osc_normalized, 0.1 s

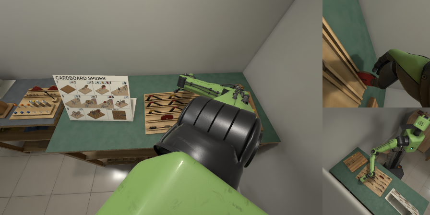R 283 -675 84, -47 -46 -75, 69 -72 0, 20, tips 15 29 124, 23 64 125, 6 64 125, -10 40 65. Base. Head -52 58. Camera 93 -55 757, 33 -42 -85, -79 -62 0

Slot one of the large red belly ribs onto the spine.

[0.002, -0.004, -0.009, 0.000, 0.000, 0.000, 0.59, 0.000, 0.000, 0.000, 0.000, 0.000, 0.000, 0.000, 0.000, 0.000, 0.000, 0.000, 0.000, 0.000, 0.000, 0.000, 0.000, 0.000]
